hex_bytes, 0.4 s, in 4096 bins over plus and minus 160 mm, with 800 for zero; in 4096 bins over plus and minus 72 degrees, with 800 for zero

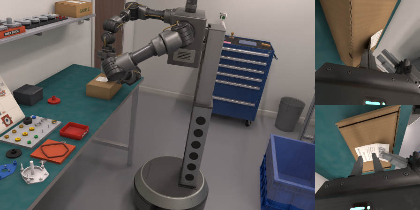R -279 655 1790, -5 97 -23, 98 0 -21, 28. L -224 688 1745, -67 52 53, -54 -83 13, 0. Base. Camera 791, 5 44 90, 99 -11 0

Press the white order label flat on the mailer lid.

78F805A2E800800800BFD8047F4804800800800F60800800800
